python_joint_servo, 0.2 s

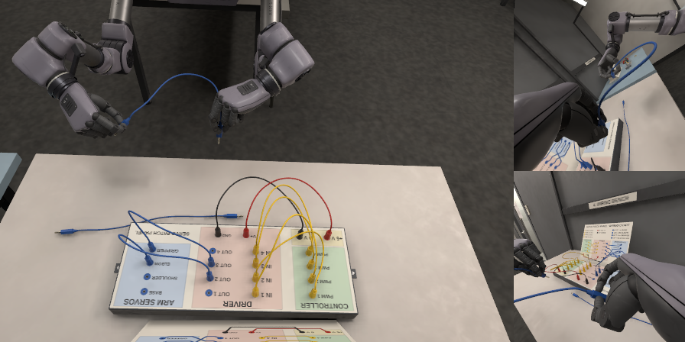R joints 53 3 83 48 -93 18, 671 -112 245, -13 68 -72, 95 29 10, 0, tips 15 35 109, 22 55 110, 5 45 63, -12 43 56, -28 40 51. L joints 49 1 93 52 -95 -37, 651 109 239, 26 -35 -90, -38 81 -43, 5, tips 15 -37 124, 21 -58 126, 5 -56 125, -12 -43 55, -28 -40 51. Torso joints 354. Base. Camera 1241 177 839, -61 2 -79, -1 100 4
right.servo_j([0.926, 0.044, 1.454, 0.841, -1.622, 0.308])
right.gripper.move(0.000)
right.move_thumb(0.015, 0.035, 0.109)
right.move_index(0.022, 0.055, 0.110)
right.move_middle(0.005, 0.045, 0.063)
right.move_ring(-0.012, 0.043, 0.056)
right.move_little(-0.028, 0.040, 0.051)
left.servo_j([0.861, 0.021, 1.619, 0.909, -1.658, -0.653])
left.gripper.move(0.005)
left.move_thumb(0.015, -0.037, 0.124)
left.move_index(0.021, -0.058, 0.126)
left.move_middle(0.005, -0.056, 0.125)
left.move_ring(-0.012, -0.043, 0.055)
left.move_little(-0.028, -0.040, 0.051)
torso.move(0.354)
base.move(0.000, 0.000, 0.000)

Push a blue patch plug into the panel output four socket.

right.servo_j([0.889, 0.044, 1.417, 0.907, -1.608, 0.399])
right.move_thumb(0.018, 0.050, 0.102)
right.move_index(0.021, 0.039, 0.098)
left.servo_j([0.896, 0.018, 1.602, 0.955, -1.656, -0.685])
left.gripper.move(0.000)
left.move_thumb(0.018, -0.062, 0.113)
left.move_index(0.020, -0.043, 0.120)
left.move_middle(0.005, -0.044, 0.118)
left.move_ring(-0.012, -0.042, 0.056)
left.move_little(-0.028, -0.040, 0.050)
